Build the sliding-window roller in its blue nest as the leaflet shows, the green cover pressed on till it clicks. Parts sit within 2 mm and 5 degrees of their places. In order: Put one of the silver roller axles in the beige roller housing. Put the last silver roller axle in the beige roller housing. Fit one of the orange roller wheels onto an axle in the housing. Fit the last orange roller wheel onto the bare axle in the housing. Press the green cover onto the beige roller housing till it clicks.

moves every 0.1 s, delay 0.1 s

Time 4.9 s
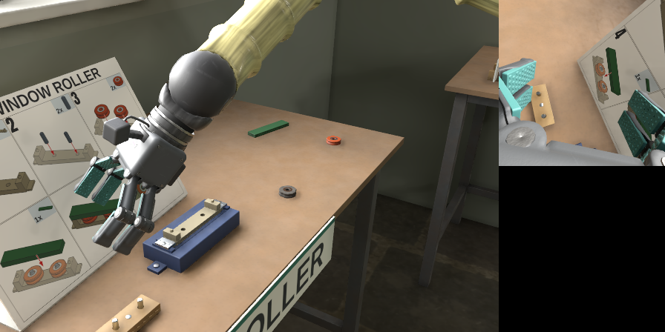C527 R451598393441577475456496590112e555514496

R502514476501506493500
R503513478501505494500
R503510481501504494500
R503508484500503495500
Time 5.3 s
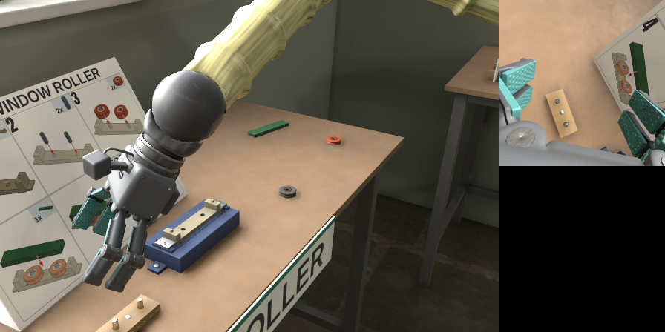C527 R452604384448583481463498593112e551518485

R504507487500502496500
R503505491500502497500
R502503494e497506495
R501501497500500499500
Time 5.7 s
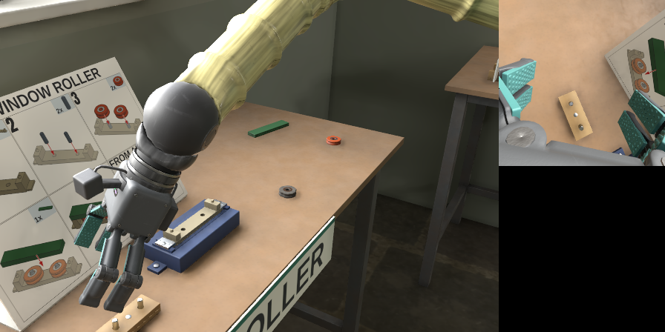C527 R454606379451585482466500594112e549520481

hold
hold
hold
hold
R502512500500501500460
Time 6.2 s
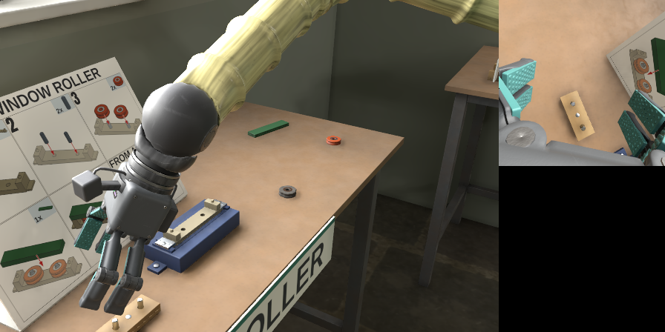C527 R454606379452586482465500594112e549521481

R503524500501501500460
R503527499501500500460
R502524500500500500460
R502518500500500500460
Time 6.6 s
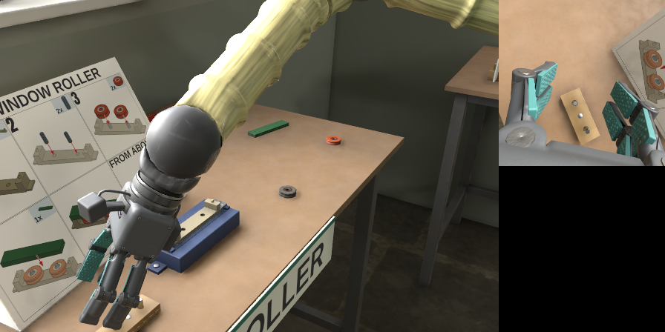C527 R455615379452586483466500594064e548525480

R501513500500500500461
R500507499
R500503500
hold
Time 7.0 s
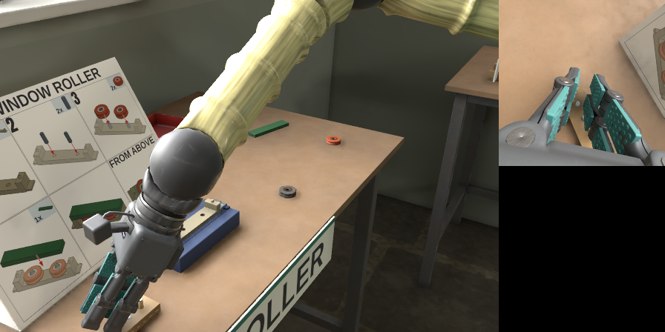C527 R455621379452586483466500594017e547527479

R500500500500500500483
hold
hold
hold
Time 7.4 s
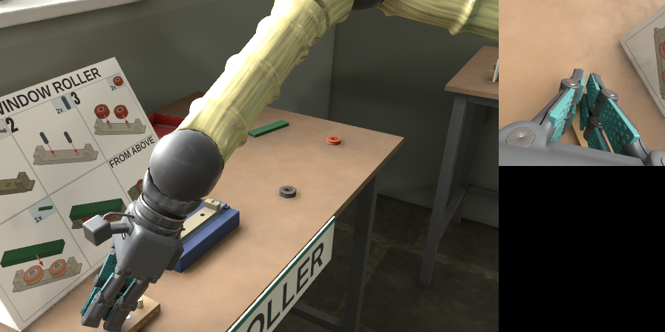C527 R455621379452586483466500594006e547527479

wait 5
R501500499
hold
hold
R500492499
R500482500
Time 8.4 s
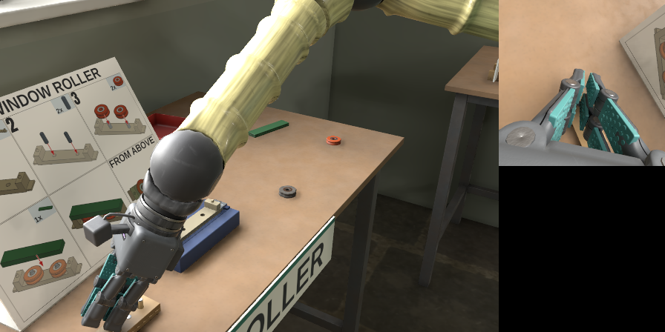C527 R455621379452586483466500594006e547527479

R502472504500501500500
R504469509500502500500
R507472521500504500500
R510478533500505500500
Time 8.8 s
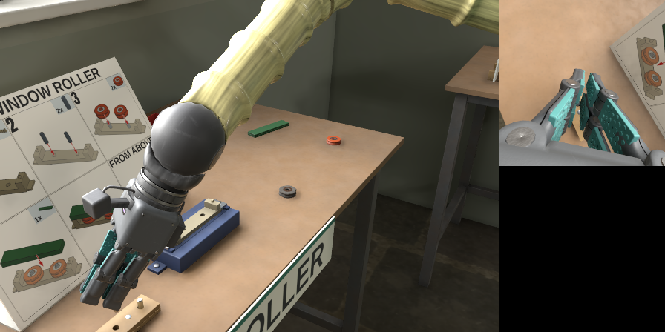C527 R456609381451586484468500595006e551519484

R514485542500505500500
R516491545500505499500
R516495546500505499500
R516498548500506499500
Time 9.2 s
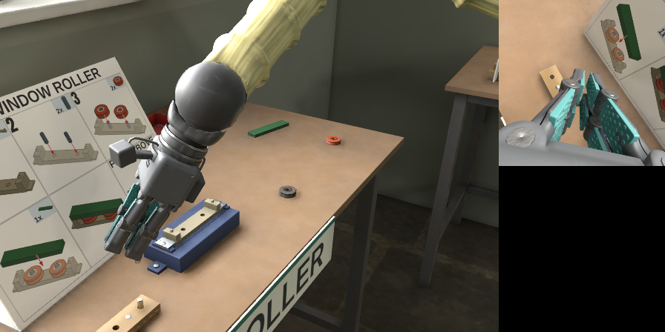C527 R462603400449585487476500597006e558511500

R516499550500506500500
R517500550500506500500
R517502548501506499500
R516504547501506499500
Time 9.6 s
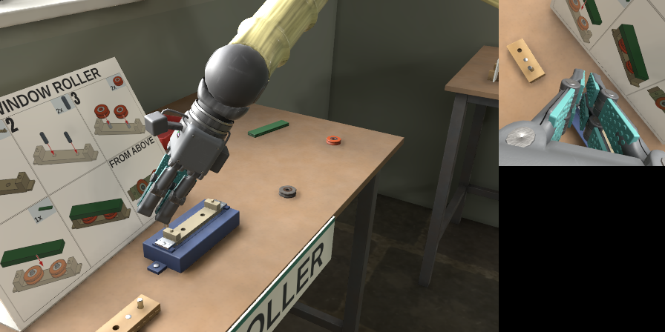C527 R470602421448585492485500599006e567507516

R514507541500505499500
R512509533500504499500
R507510521
R502508508
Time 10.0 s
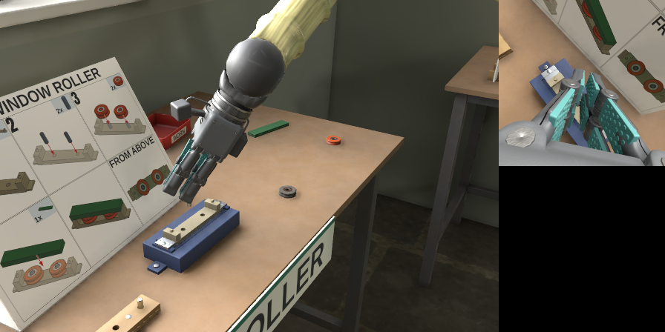C527 R475606438449586495491500600006e573507526

hold
R500501500
hold
hold
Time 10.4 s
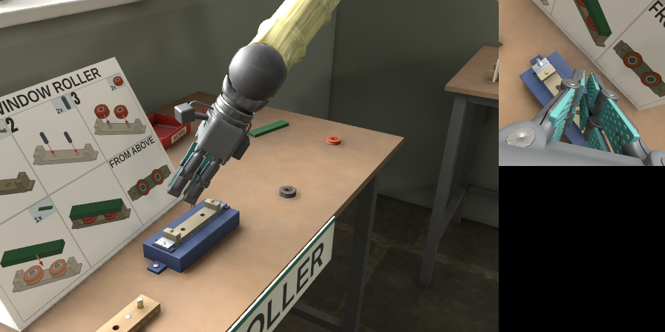C527 R475607439449586496491500600006e573507526

hold
R504503502
R508506504
R509508504
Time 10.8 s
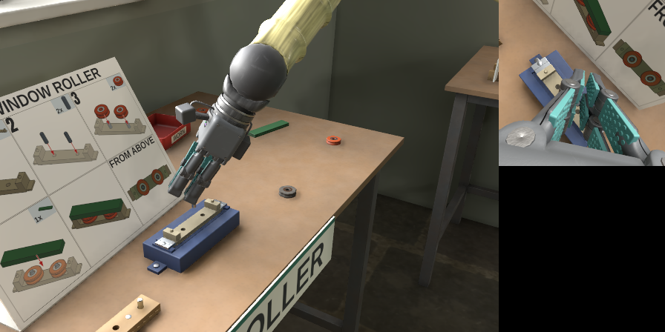C527 R477608440449586496491500600006e573508527

R507509504
R504508503
R502506501
R501505500
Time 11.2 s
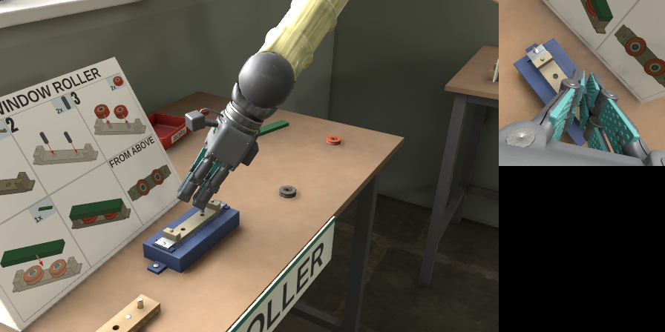C527 R479612441449586496491500600006e574509528

R500505500
R500506500
R501506500
hold
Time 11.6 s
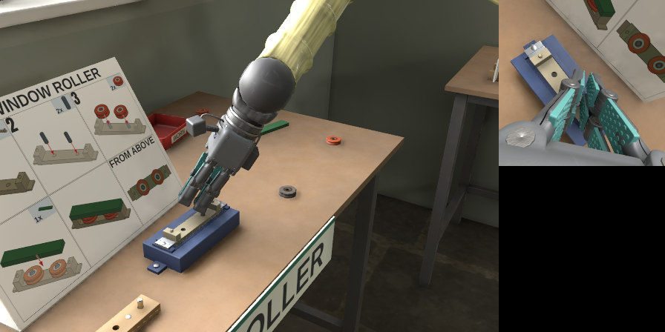C527 R479614441449586496491500600006e573510528

R500501500
hold
hold
R500501500500500500510
R500500500500500500507
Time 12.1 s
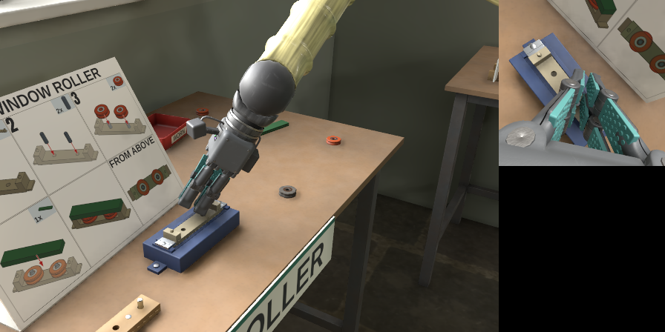C527 R479614441449586496491500600006e573510528

hold
hold
hold
hold
R500492500
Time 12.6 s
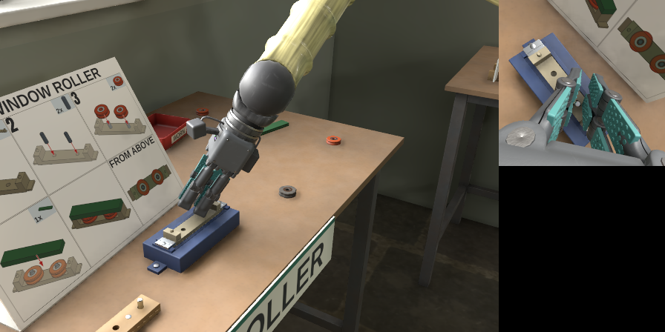C527 R479614441449586496491500600014e573510528

R500483499500500500503
R499478496
R497479491500499500510
R493483478500497500500
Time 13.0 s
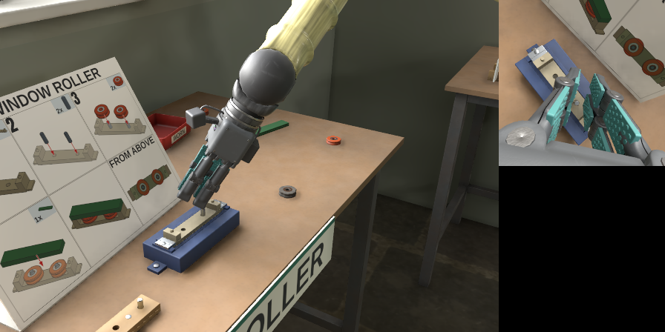C527 R479607440449586495491500600020e575506527

R488488466500496500508
R484493456501495500500
R483498452501494500507
R484502450500494500500
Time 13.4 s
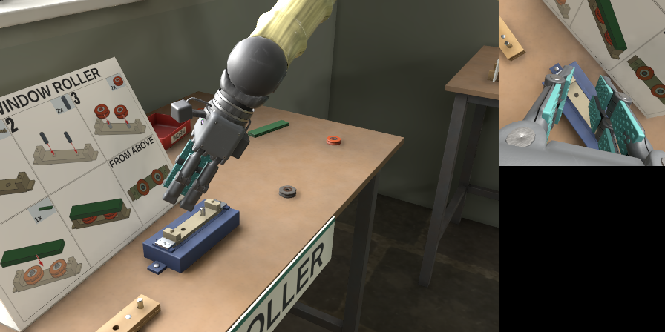C527 R473603424449586493484499599035e567506515

R484503450499494500500
R483505451500494500500
R483508451500494500500
R485512455500494501500
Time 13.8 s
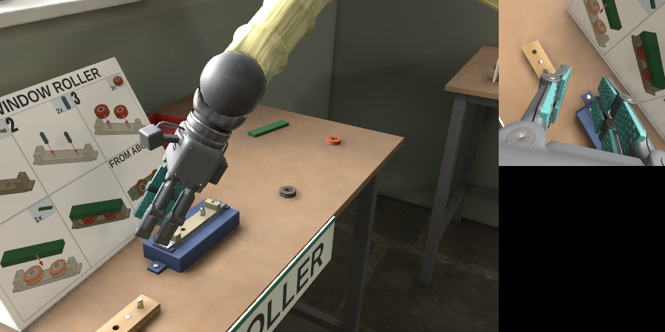C527 R466605403451586488476499597039e557512498

R488515463500495501500
R493516477499497500500
R497514490
R499508497500499501500
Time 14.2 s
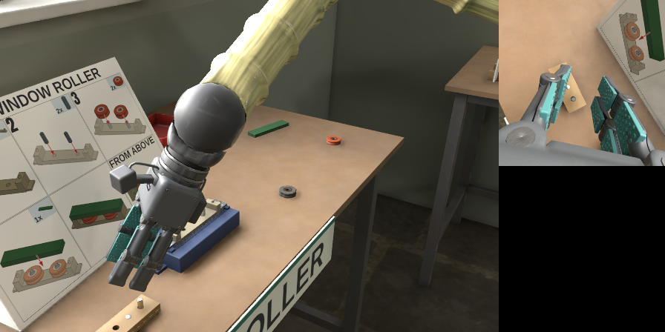C527 R461611389452587485470500595039e552518489

R500502500
hold
R500500501
R499500502
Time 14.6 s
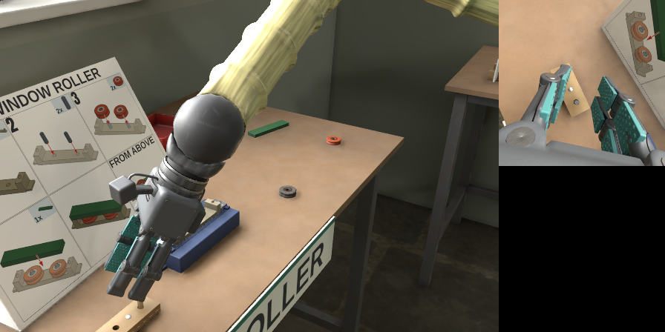C527 R461612389452586485469499595039e552518489

hold
hold
hold
R501509499500500500483
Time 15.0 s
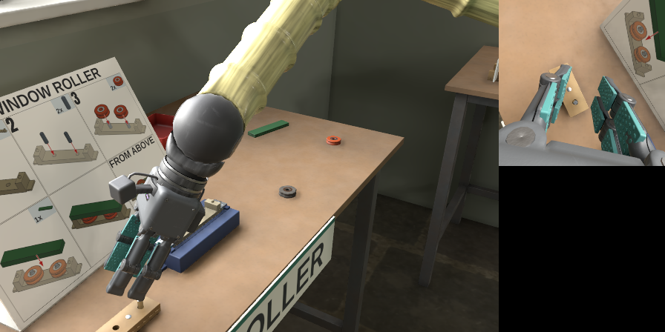C527 R461613389452586485469499595039e552518489

R501517499500500500478
R500518500
R500513500
R501509500
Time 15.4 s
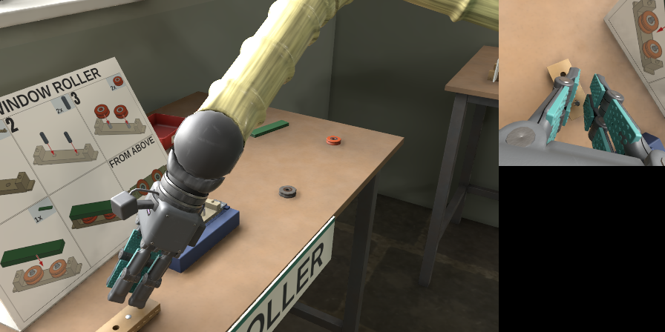C527 R461619389452586485469499595017e551522488

R500505500
hold
hold
R501499499500500500482
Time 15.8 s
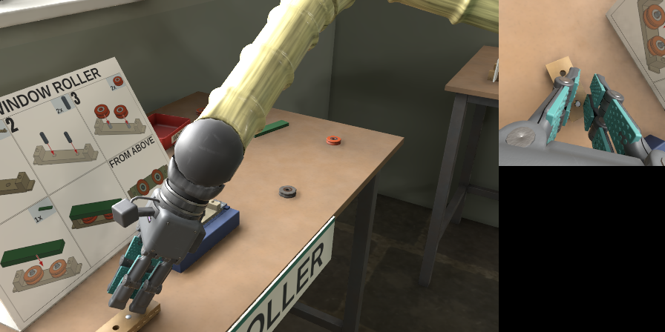C527 R461621389452586485469499595017e550523488

hold
R500500500
hold
hold
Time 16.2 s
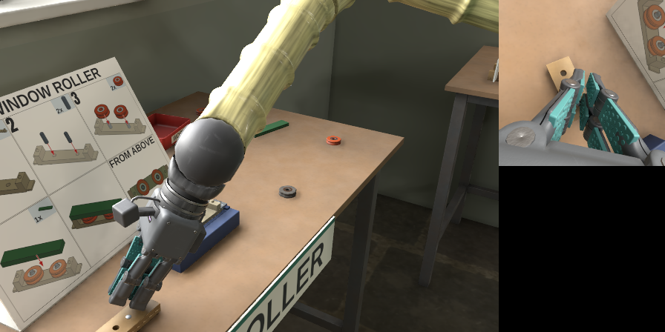C527 R461621389452586485469499595006e550522488

hold
R500492500
R500482500
R501472503500501500500
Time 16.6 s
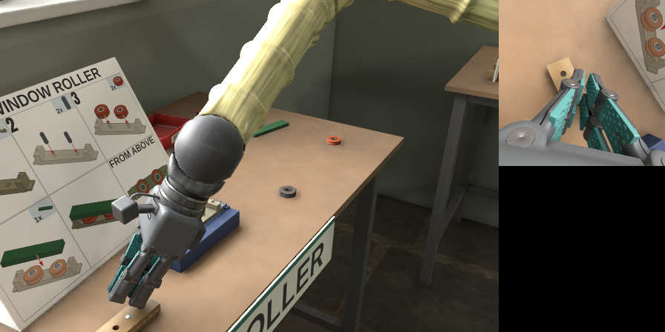C527 R461617389452586485469499595006e551520489

R502468508500503500500
R503471517500504500500
R504481525500504499500
R506489537500504500500
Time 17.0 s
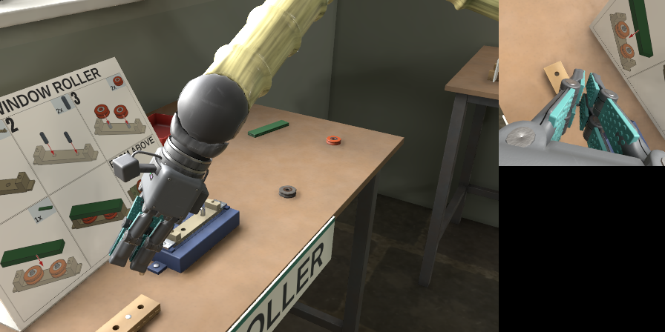C527 R463605396451586487474499597006e555513494

R508493547500505500500
R509497551500506500500
R509499549500506499500
R508504542500505499500
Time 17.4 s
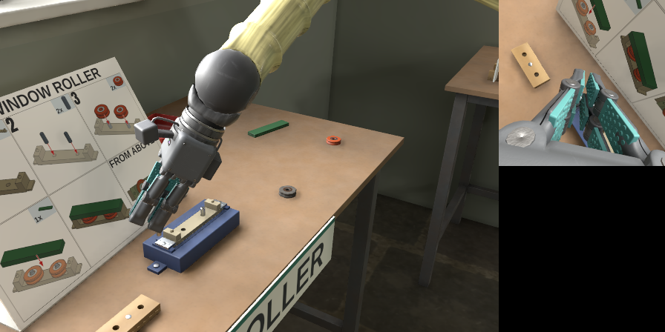C527 R466603417450586491482500598006e563509510

R506508534500504499500
R503509520
R501508508501501500500
R500505501
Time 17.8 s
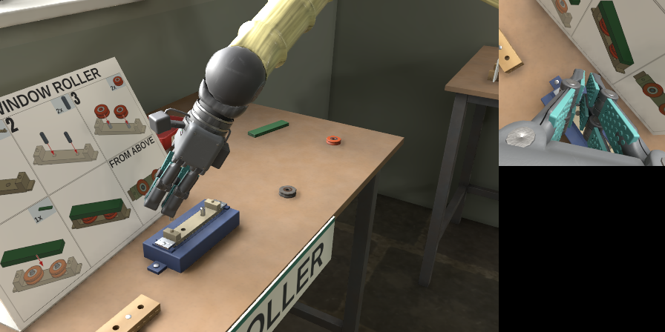C527 R468607427450586493486500599006e566509516

hold
hold
hold
hold
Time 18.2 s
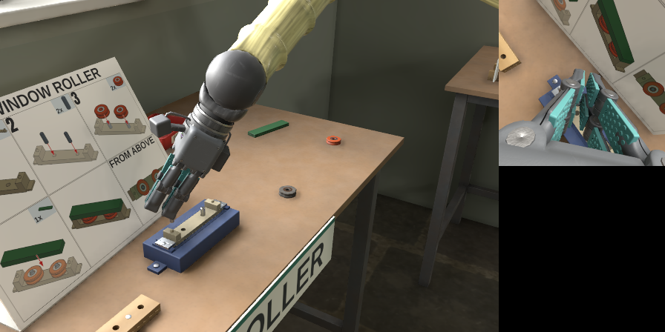C527 R468607427450586493486499599006e566509516

hold
R505503502
R509506504
R509508505
R507508505
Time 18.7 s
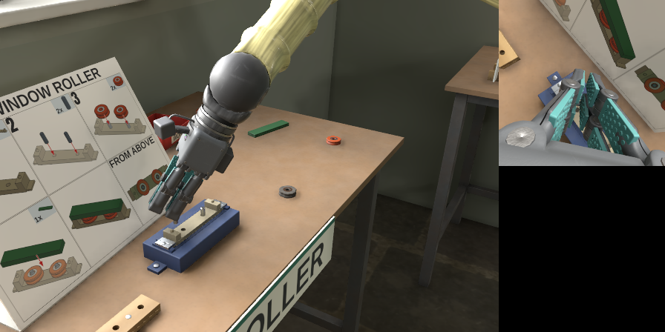C527 R470609428450586493486499599006e566510518

R504507503
R502506501
R501506501
R500505501
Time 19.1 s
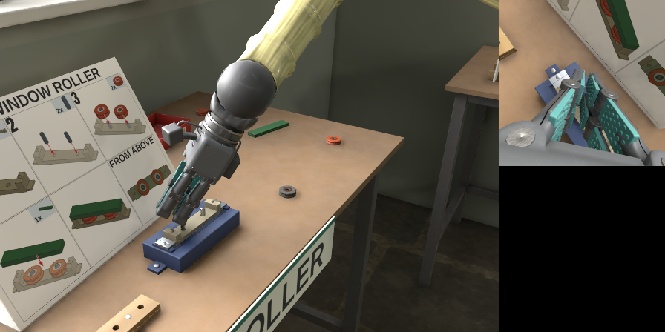C527 R472612429450586493486499599006e566511518

R500505501
R500506500
hold
hold
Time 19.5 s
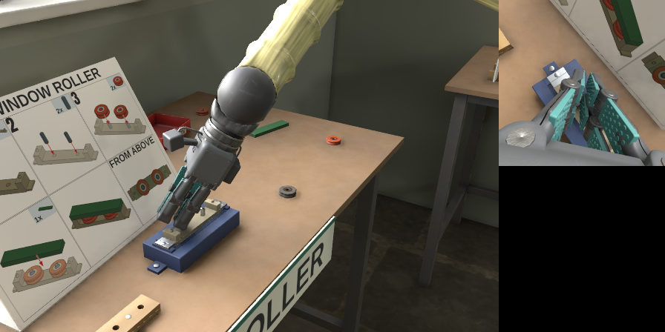C527 R472614430450586494486499599006e566512518

R500501500500500500510
R500500500500500500507
hold
hold
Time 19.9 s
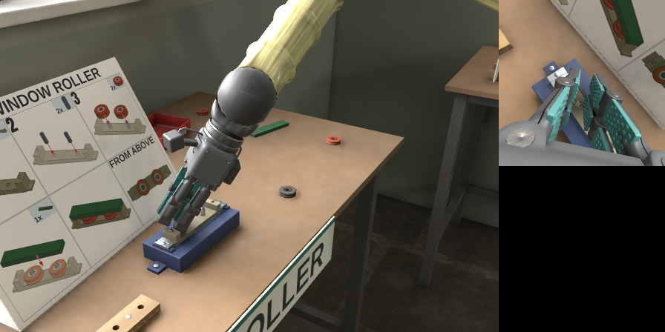C527 R472615430450586494486499599013e566512518

hold
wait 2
R500491500
R501484500500500500505
R502482503
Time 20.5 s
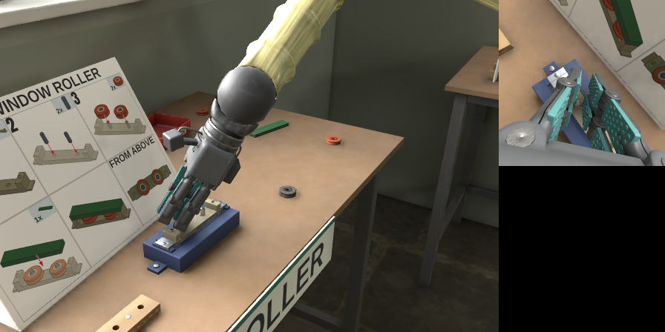C527 R472612430450586493486499599014e567510519

R502485508500501500516
R504487523500503500500
R508488537500505500522
R510490547499506500500
